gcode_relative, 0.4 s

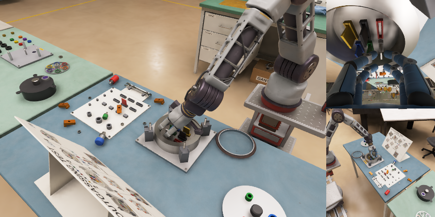R 777 -290 63, 0 -52 -85, 100 -2 1, 13, tips 18 -14 147, 18 15 147, -18 13 147, -18 -14 147. Base. Camera 1280 47 665, -62 -45 -64, -60 80 2

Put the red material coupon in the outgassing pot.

G91 G1 X-0.7 Y-4.5 Z22.9 A0.0 B0.0 C0.0 S13.9
M100 (index) 0.0 1.0 0.0
M100 (middle) 0.0 1.7 -0.4
M100 (ring) 0.0 -1.3 0.2
